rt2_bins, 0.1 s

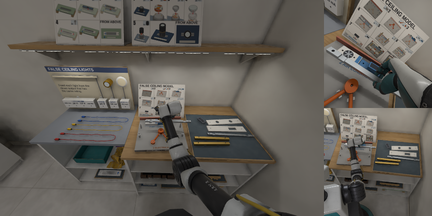R 648 -259 909, 0 5 -100, 95 -30 -2, 11, tips 15 36 124, 22 62 125, 2 62 124, -10 40 66, -21 39 60. Base. Camera 94 -30 1469, 77 -25 -59, -30 -95 1

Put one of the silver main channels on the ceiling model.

0 133 138 127 128 129 129 255 128 128 128 128 128 128 128 128 128 128 128 128 128 128 128 128 128 128
